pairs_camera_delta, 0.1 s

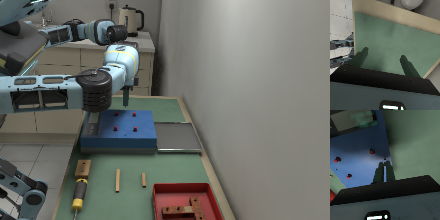R -158 -32 1109, -10 89 44, -13 -45 88, 8. L -226 -148 1296, -9 89 44, 99 2 15, 90. Base. Camera 1393, 9 -90 -43

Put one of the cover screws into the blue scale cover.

R: position x=+0 y=+2 z=+2 rotation rx=+0.0 ry=+0.1 rz=+0.0 grip=-8 | L: position x=+0 y=+0 z=+0 | base forward=+0 left=+0 turn_left=+0.0
